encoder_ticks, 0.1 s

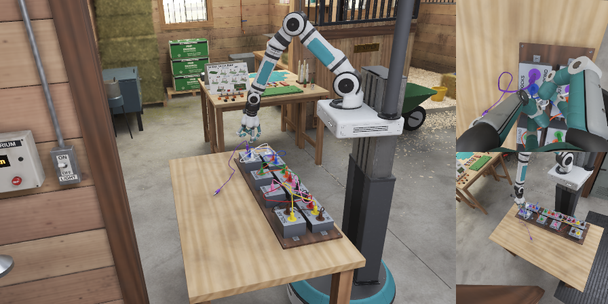R joints 25 37 118 -20 14 -148, 507 -227 157, 14 -16 -98, -77 60 -21, 49, tips 0 28 100, 26 -8 108, 21 28 147, -20 28 147, -26 -8 108. Torso joints 882. Base. Camera 620 1524 891, 0 -91 -42, -100 2 -5
2328,2473,3388,1825,2211,369,49,0,28,100,26,-8,108,21,28,147,-20,28,147,-26,-8,108,882,0,0,2048

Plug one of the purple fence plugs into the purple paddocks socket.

2328,2484,3349,1900,2284,384,49,0,28,101,26,-8,109,20,27,147,-21,28,147,-26,-8,109,882,0,0,2048
